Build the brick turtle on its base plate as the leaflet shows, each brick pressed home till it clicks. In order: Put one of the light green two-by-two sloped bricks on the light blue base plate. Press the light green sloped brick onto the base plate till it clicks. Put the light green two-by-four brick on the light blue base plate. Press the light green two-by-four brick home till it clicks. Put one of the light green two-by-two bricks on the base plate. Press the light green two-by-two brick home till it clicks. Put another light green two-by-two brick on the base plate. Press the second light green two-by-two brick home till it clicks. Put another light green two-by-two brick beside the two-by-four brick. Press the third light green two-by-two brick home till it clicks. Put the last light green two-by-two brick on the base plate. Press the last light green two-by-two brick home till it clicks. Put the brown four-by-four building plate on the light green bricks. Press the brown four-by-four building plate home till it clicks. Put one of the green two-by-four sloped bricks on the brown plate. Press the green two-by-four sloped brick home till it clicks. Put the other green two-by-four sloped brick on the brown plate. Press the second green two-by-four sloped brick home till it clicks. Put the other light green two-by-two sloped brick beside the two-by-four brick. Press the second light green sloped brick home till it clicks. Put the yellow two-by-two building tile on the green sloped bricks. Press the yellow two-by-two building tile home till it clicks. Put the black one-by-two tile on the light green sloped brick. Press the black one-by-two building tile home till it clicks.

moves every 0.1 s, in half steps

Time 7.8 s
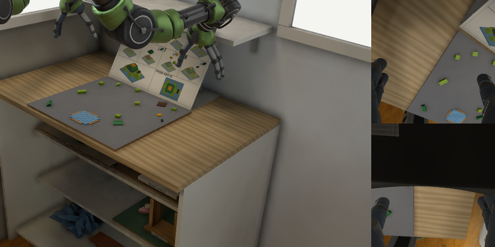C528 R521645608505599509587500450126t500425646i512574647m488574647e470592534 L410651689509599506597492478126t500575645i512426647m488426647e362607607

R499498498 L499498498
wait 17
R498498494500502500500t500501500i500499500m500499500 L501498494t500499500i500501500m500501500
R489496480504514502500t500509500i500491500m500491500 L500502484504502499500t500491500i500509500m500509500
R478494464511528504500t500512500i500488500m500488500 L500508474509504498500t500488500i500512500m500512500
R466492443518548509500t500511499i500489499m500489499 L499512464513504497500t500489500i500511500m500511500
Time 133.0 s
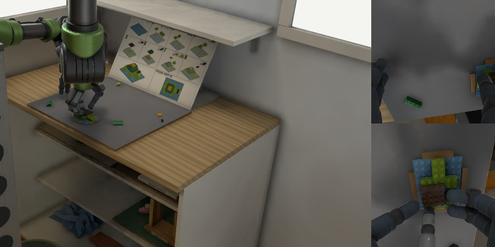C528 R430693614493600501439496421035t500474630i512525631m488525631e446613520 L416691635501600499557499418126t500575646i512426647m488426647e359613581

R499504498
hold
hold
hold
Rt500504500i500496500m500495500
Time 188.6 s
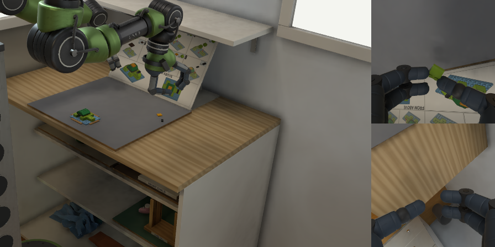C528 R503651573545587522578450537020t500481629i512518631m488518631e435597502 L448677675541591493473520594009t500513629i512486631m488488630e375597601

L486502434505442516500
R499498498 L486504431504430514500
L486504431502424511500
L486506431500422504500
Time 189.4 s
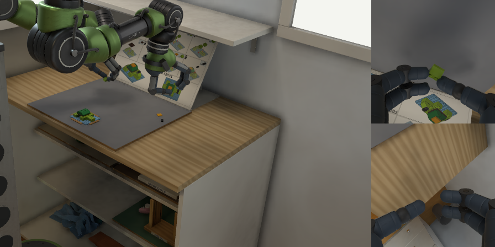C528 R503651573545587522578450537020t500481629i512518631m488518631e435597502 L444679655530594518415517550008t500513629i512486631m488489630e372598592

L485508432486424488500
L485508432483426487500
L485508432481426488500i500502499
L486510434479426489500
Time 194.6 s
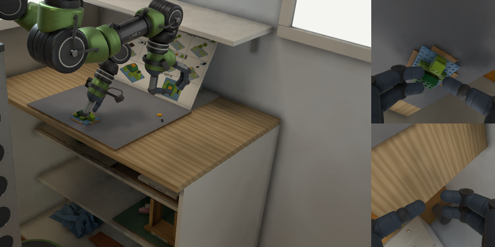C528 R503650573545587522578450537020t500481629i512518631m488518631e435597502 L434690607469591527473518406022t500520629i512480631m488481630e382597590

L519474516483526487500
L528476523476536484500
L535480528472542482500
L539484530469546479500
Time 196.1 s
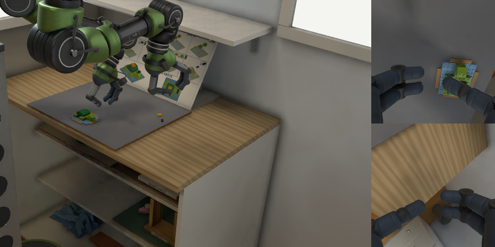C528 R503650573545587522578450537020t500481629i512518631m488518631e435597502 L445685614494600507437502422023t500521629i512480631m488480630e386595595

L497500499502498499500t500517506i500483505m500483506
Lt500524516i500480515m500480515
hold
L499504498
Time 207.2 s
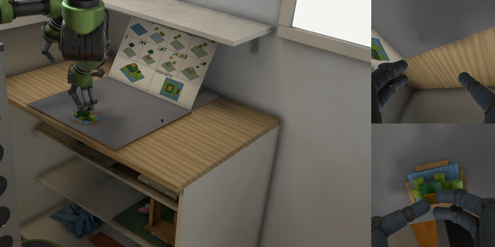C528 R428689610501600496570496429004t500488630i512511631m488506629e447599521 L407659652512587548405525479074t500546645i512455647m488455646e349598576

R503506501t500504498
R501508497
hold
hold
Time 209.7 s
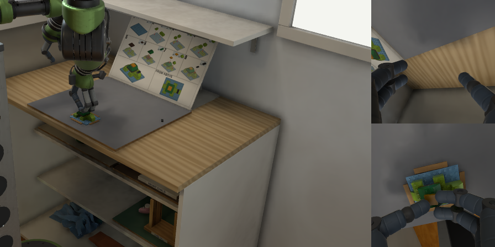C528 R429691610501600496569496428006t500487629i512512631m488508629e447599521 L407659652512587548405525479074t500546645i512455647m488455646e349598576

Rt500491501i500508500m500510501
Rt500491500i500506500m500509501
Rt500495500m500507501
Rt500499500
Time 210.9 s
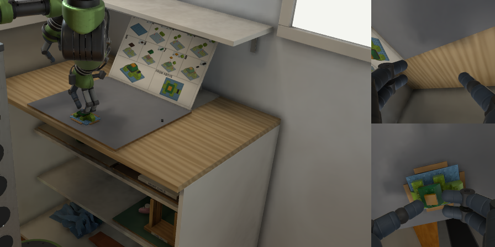C528 R429690610501600495569496428022t500479629i512519631m488519631e447599521 L407659652512587548405525479074t500546645i512455647m488455646e349598576

R520474486503492501500
R537468473504484500500
R558466460504476500500
R560472457504474500500
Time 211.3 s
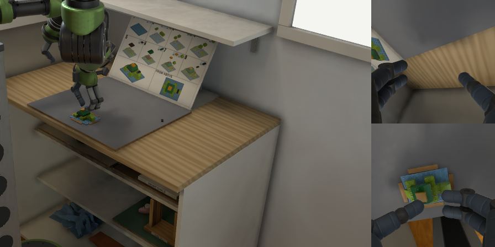C528 R433686607501600497573498432022t500479629i512519631m488519631e447599516 L407659652512587548405525479074t500546645i512455647m488455646e349598576

R544482469
hold
hold
L499500498
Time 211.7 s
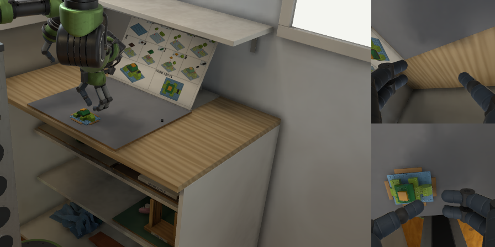C528 R439684603501600499579499438022t500480629i512519631m488519631e447599512 L407659652512587548405525479074t500546645i512455647m488455646e349598576

hold
hold
Rt500492500i500508500m500509500
Rt500483505i500517505m500517505
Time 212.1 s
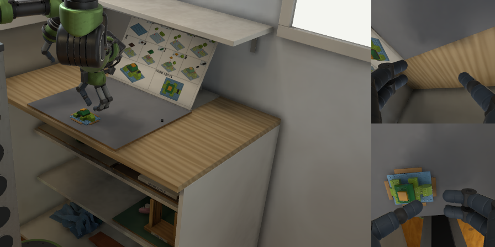C528 R439684604501600499579498438031t500475630i512523631m488523631e447599512 L407659652512587548405525479074t500546645i512455647m488455646e349598576

Rt500477516i500524516m500524516
hold
R499504498
R499508498t500497502
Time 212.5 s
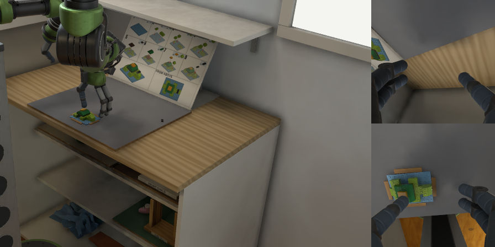C528 R439684604501600499579498438072t500455645i512545646m488545646e447599512 L407659652512587548405525479074t500546645i512455647m488455646e349598576

R499514498
R501518497t500499500
R501524497
R502526499
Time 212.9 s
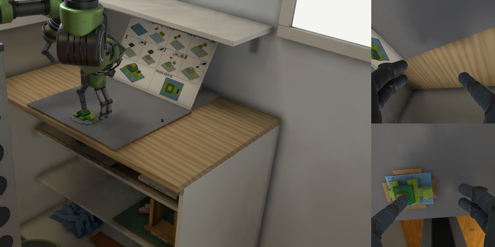C528 R439686604500600499579499438073t500455645i512545647m488545647e447599513 L407659652512587548405525479074t500546645i512455647m488455646e349598576

R501530497t500499501
R501534497498500497500
hold
Rt500497502
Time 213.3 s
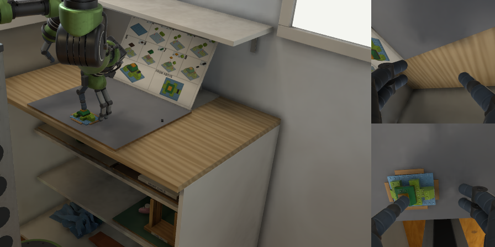C528 R439687604498600502579503439071t500457644i512545647m488545647e447599513 L407659651512587549405525479074t500546645i512455647m488455646e349598576

Rt500496502
Rt500495502
R503520493t500494502
R503510493t500493503
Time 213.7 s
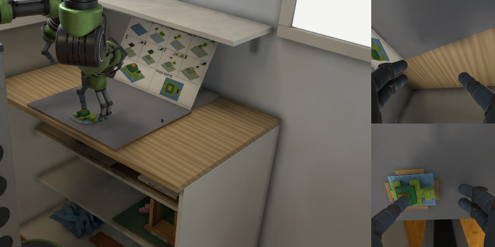C528 R439687604497600502579503439071t500456645i512545647m488545647e447599513 L407659651512587549405525479074t500546645i512455647m488455646e349598576

R503500493
R502490496t500493502
R497482499
R492474502
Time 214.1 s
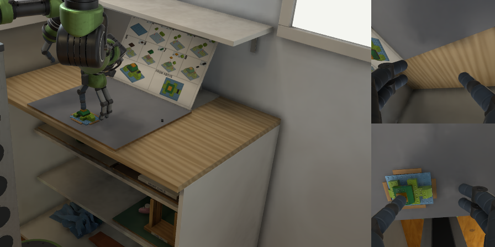C528 R439686604500600500579500439077t500451647i512545647m488545647e447599512 L407659652512587548405525479074t500546645i512455647m488455646e349598576

R486466508t500500499
R485468509t500503499
R486476508t500504499
Rt500503499
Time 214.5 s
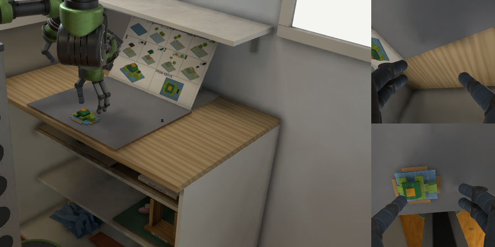C528 R437681605502600499579498439075t500453646i512545647m488545647e447599513 L407659652512587548405525479074t500546645i512455647m488455646e349598576

hold
hold
hold
hold
R524498502513510502500t500508491i500492490m500492490
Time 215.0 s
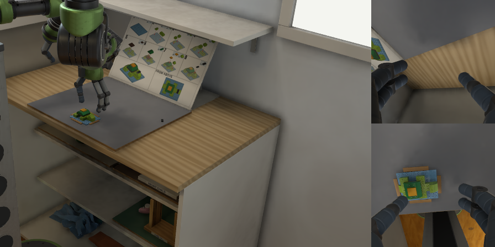C528 R437680606502600499579498439073t500454645i512544646m488544646e447599513 L407659652512587548405525479074t500546645i512455647m488455646e349598576

R551498504524522502500t500512485i500488485m500488485
R585504509540538504500t500512486i500489486m500489486
R609510514549552503500t500511491i500490492m500490492
R631518516547566504500t500511497i500490497m500490497
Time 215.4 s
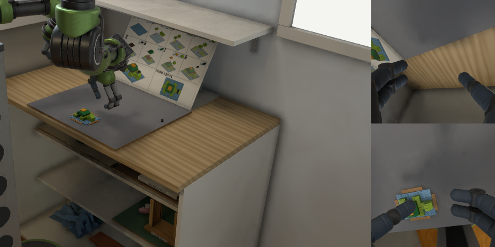C528 R449681608500598518566513426042t500470630i512529631m488529631e446599506 L407659652512587548405525479074t500546645i512455647m488455646e349598576

R649524518537576503500t500510499i500490499m500490499
R658530521515582505500t500502499i500498499m500498499
R658532526491582508500t500507497i500494498m500494498
R651534530468578512500t500503500i500498500m500498500
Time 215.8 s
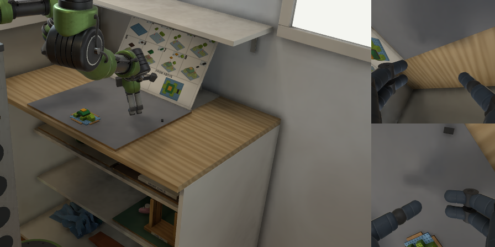C528 R469685611506597525534522409029t500477629i512523630m488523630e444599508 L407659652512587548405525479074t500546645i512455647m488455646e349598576

R642534531454570516500t500507498i500495499m500495499
R623534526454556516500t500501501i500498501m500498501
R600530519462542511500t500503498i500497499m500497499
R565520510476524507500t500509496i500493498m500493498
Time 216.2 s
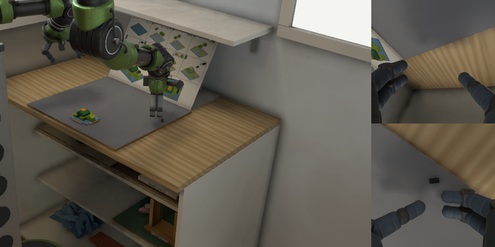C528 R491691615501600500500500400019t500482627i512518630m488518630e453598527 L407659652512587548405525479074t500546645i512455647m488455646e349598576

R533510504488512503500t500501500i500499500m500499500
Rt500503499i500497499m500497499
Rt500495504i500503502m500503502
hold
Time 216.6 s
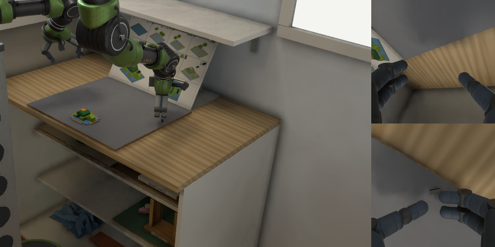C528 R493692615500600497497497400013t500485627i512515629m488515629e456597532 L407659652512587548405525479074t500546645i512455647m488455646e349598576

hold
R498506497500502500500
R498512492500504500500t500499500
R497520490
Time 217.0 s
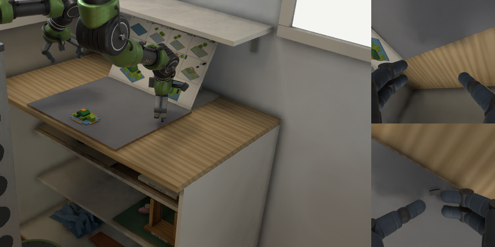C528 R493693615500600496496496400019t500481630i512518631m488518631e456597532 L407659652512587548405525479074t500546645i512455647m488455646e349598576

R498524492
R498524497
R499524498
hold
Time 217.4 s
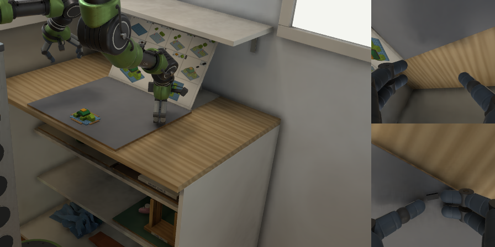C528 R493697614500600496495496400019t500481629i512518631m488518631e457597533 L407659652512587548405525479074t500546645i512455647m488455646e349598576

hold
hold
hold
Rt500503501i500496500m500496500
Ri500495500m500495500
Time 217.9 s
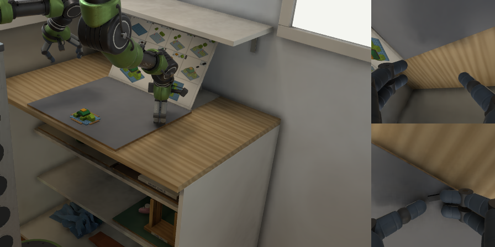C528 R493697615500600497495497400016t500484629i512516631m488516631e457597534 L407659652512587548405525479074t500546645i512455647m488455646e349598576

Rt500504501i500495500m500495500
Rt500504501i500495500m500495500
Rt500504501i500495500m500495500
Rt500504501i500495500m500495500
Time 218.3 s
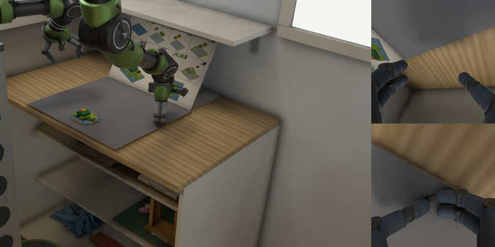C528 R493697615500600497495497400007t500488629i512512631m488511631e457597534 L407659652512587548405525479074t500546645i512455647m488455646e349598576

Rt500499501i500500499m500495500
Ri500500499m500495500
Rt500502499i500497498m500500499
Rt500504498i500495498m500500498
hold
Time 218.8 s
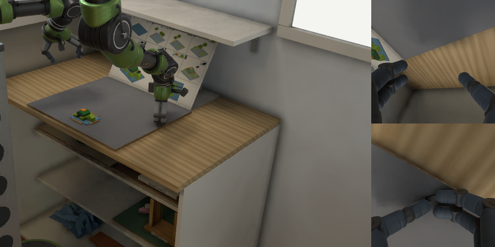C528 R493697615500600497495497400004t500488629i512512631m488507629e457597534 L407659652512587548405525479074t500546645i512455647m488455646e349598576

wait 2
R497496495
R497488495
R497480495
R498472497500498500500
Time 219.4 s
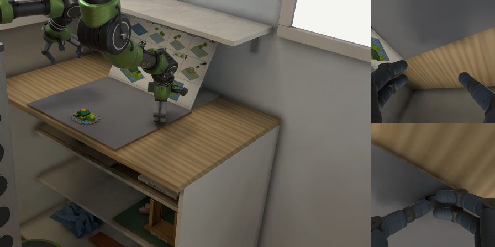C528 R493696614500600496495496400003t500489629i512512631m488507629e456597533 L407659652512587548405525479074t500546645i512455647m488455646e349598576

R486472497503488498500
R471476494507474496500
R454482490513456494500
R446484488516442492500
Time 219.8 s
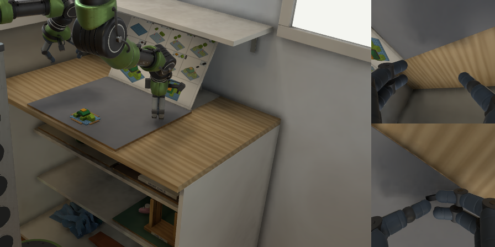C528 R490692614502600499505499400003t500489629i512512631m488507629e454598528 L407659652512587548405525479074t500546645i512455647m488455646e349598576

R443488488518432491500
R443488488518428491500
R444490489517426490500
R444490489514424489500
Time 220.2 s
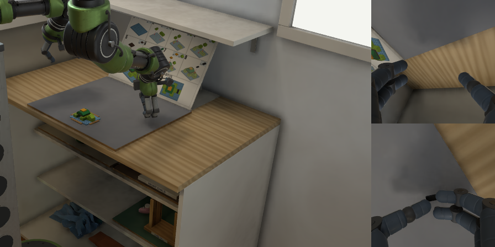C528 R481691612505599509541507409003t500489629i512512631m488507629e450599522 L407659652512587548405525479074t500546645i512455647m488455646e349598576

R444492489513424487500
R443492488511424487500
R443492488509424488500
R444492489506424487500
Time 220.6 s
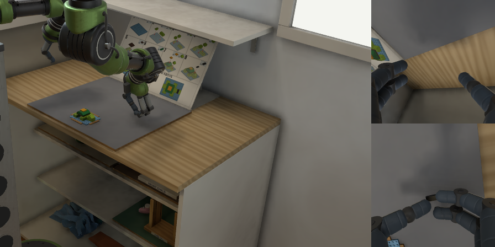C528 R473690611507598518574507433003t500489629i512512631m488507629e449599519 L407659652512587548405525479074t500546645i512455647m488455646e349598576

R444492489503424489500
R444492489500424488500
R444492489496424489500
R444492489494424487500
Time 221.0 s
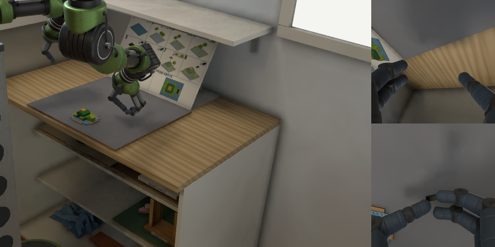C528 R465689610505598521595502468003t500489629i512512631m488507629e449599519 L407659652512587548405525479074t500546645i512455647m488455646e349598576

R444492489491424489500
R444494489489424490500
R443494490488424491500
R443494490485424490500
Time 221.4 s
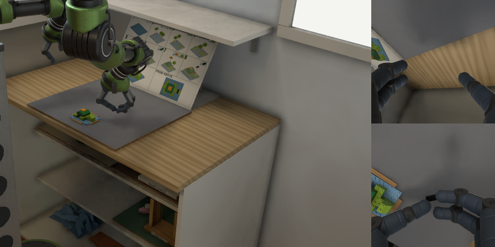C528 R457688608503598519600496503003t500489629i512512631m488507629e449599523 L407659652512587548405525479074t500546645i512455647m488455646e349598576

R443494490485424490500
R443494490483424491500
R439494488481424493500
R437496489480428494500
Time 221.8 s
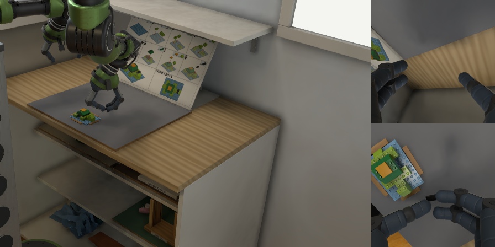C528 R447687607502599511588493547003t500489629i512512631m488507629e449598530 L407659652512587548405525479074t500546645i512455647m488455646e349598576

R440498490482438494500
R445504491486454497500
R463512492492470498500
R478518495
